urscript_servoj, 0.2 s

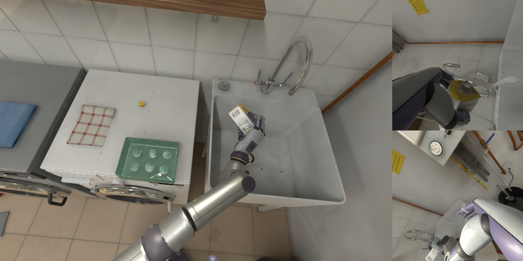R joints -58 -1 130 97 -83 35, 365 -159 1157, 98 17 -13, 11 -92 -39, 106, tips 16 -12 136, 28 115 137, 5 116 138, -18 116 134. L joints -33 88 19 51 -37 -110, 827 -117 980, 87 37 -32, -49 55 -68, 49, tips 19 -18 137, 25 -84 138, 5 -83 138, -14 -81 133. Camera 392 -26 1593, 46 12 -88, 37 -93 6
servoj([-1.0202, -0.0121, 2.2647, 1.6971, -1.4570, 0.6064]) # right
rq_move(0) # right
set_thumb([0.016, -0.012, 0.136]) # right
set_index([0.028, 0.115, 0.137]) # right
set_middle([0.005, 0.116, 0.138]) # right
set_ring([-0.018, 0.116, 0.134]) # right
servoj([-0.5734, 1.5283, 0.3384, 0.8834, -0.6474, -1.9211]) # left
rq_move(136) # left
set_thumb([0.019, -0.018, 0.137]) # left
set_index([0.025, -0.084, 0.138]) # left
set_middle([0.005, -0.083, 0.138]) # left
set_ring([-0.014, -0.081, 0.133]) # left

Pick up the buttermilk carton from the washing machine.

servoj([-0.5808, 1.5409, 0.3260, 0.8130, -0.6539, -2.0190]) # left
rq_move(172) # left
set_thumb([0.019, -0.053, 0.128]) # left
set_index([0.024, -0.066, 0.135]) # left
set_middle([0.005, -0.072, 0.135]) # left
set_ring([-0.015, -0.078, 0.133]) # left
